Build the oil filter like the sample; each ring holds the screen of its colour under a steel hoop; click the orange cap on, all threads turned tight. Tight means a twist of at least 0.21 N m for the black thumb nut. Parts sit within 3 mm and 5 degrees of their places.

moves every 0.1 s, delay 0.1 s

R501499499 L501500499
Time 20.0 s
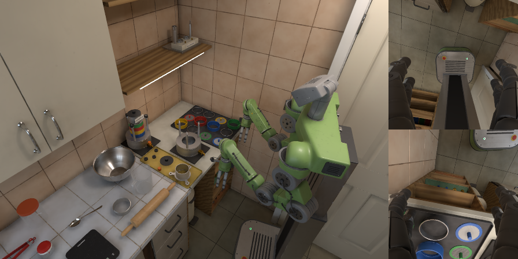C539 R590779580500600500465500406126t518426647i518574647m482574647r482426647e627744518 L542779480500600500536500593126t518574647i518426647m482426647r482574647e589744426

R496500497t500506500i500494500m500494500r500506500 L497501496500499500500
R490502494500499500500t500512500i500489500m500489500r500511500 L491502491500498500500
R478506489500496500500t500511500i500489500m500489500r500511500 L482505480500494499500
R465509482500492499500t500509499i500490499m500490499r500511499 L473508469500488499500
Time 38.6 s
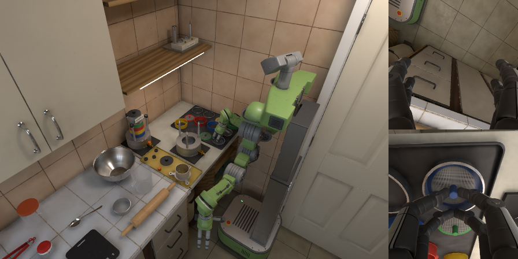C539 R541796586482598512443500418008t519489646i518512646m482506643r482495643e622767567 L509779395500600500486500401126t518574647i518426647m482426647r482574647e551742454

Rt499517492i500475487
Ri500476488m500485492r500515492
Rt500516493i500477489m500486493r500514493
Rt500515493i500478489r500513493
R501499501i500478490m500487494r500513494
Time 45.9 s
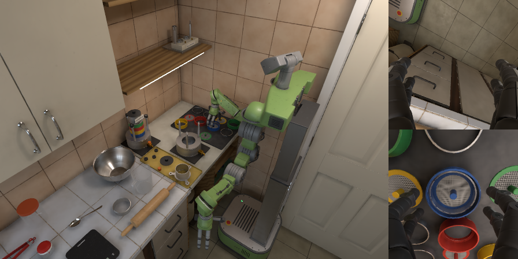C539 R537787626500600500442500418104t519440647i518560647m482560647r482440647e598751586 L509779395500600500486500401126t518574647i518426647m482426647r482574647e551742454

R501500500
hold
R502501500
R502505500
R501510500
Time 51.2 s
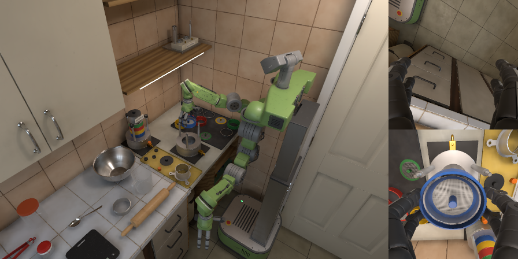C539 R488737564500600500441500419091t519446647i518553647m482553647r482446647e560701565 L509779395500600500486500401126t518574647i518426647m482426647r482574647e551742454

R502529500e502520500
R502540500e503528500 Le499500499
R502545500
R502545500e504531500 Le499499499
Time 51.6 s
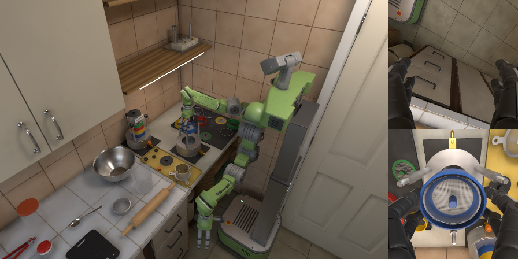C539 R488753564500600500441500419091t519446647i518553647m482553647r482446647e562713565 L509779395500600500486500401126t518574647i518426647m482426647r482574647e551743454

R502544500
R502542500
R502532501
R502521501
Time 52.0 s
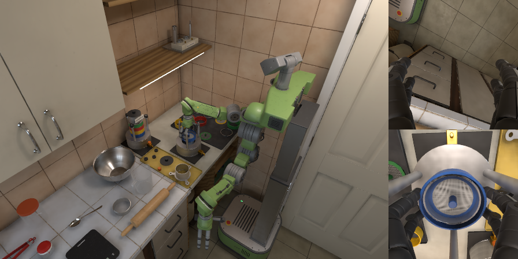C539 R488769564500600500441500419091t519446647i518553647m482553647r482446647e563723565 L509779395500600500486500401126t518574647i518426647m482426647r482574647e551742454

R502511500
R502506500
R502502500
Ri501469498m501469498r501534498
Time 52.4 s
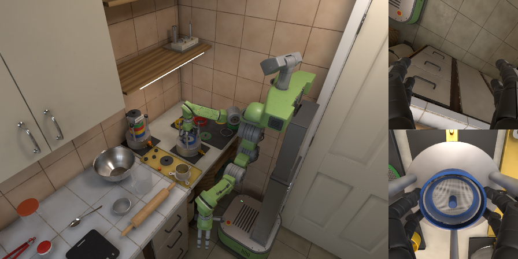C539 R488774564500600500441500419091t519446647i518553647m482553647r482446647e564727565 L509779395500600500486500401126t518574647i518426647m482426647r482574647e551742454

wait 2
Rt500510500i500484500m500484500r500517500
R502499500t500499500i500499500m500499500r500500501
Ri500501500m500501500r500499500
Rt500499500i500501500m500501500r500499500
Rt500499500i500502500m500502500r500499500
R502497500t500498500i500502500m500502500r500498500
R501493500t500493500i500507500m500506500r500494500
R501486500t499495500i500506500
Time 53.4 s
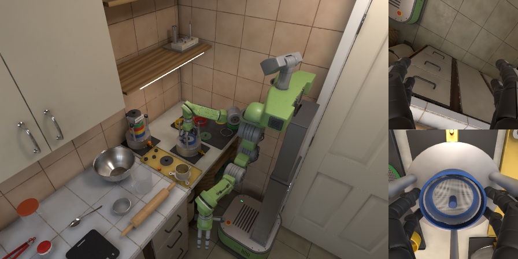C539 R488774564500600500441500419098t519442647i518556647m482557647r482442647e564727565 L509779395500600500486500401126t518574647i518426647m482426647r482574647e551742454

R502473500t499497500i500504500r500498500
R502461501t499506500i500497500m500497500r500503500
R501450501t500506500m500495500r500505500
R501446500i500496500r500505500
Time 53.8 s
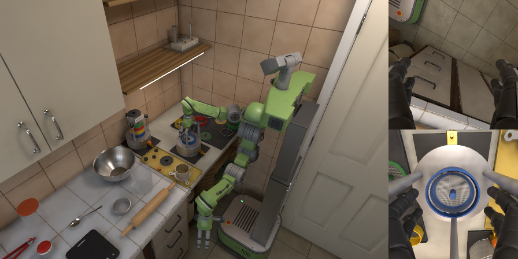C539 R488762564500600500441500419102t518441647i518559647m482559647r482440647e562717565 L509779395500600500486500401126t518574647i518426647m482426647r482574647e551742454

R502449500i500496501m500496501r500504501
R502456501t500512501i500481501m500481501r500519501
R504469505t500501500i500499500m500499500r500501500
R506482511500502500500t500508501i500486500m500486500r500515500
